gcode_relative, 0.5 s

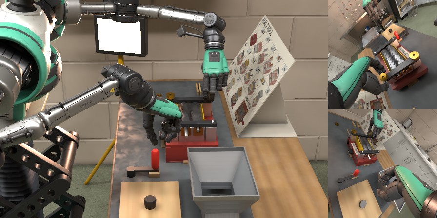R 415 -269 203, 0 0 -100, 82 57 0, 18, tips 15 31 124, 23 63 125, 6 64 125, -10 40 66, -21 39 60. L 572 70 144, -1 0 -100, 6 100 0, 31, tips 15 -24 124, 23 -70 126, 6 -70 125, -10 -40 65, -22 -40 58. Base. Camera 385 -1299 858, 3 87 -49, 100 -4 0

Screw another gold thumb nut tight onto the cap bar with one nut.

T1 G91 G1 X0.0 Y0.0 Z0.0 A0.0 B0.0 C0.0 S18.3
T2 G91 G1 X-1.2 Y-0.4 Z-0.5 A0.4 B0.7 C49.4 S31.2
T2 M100 (ring) 0.0 0.0 1.0
T2 M100 (little) 0.5 1.1 1.6
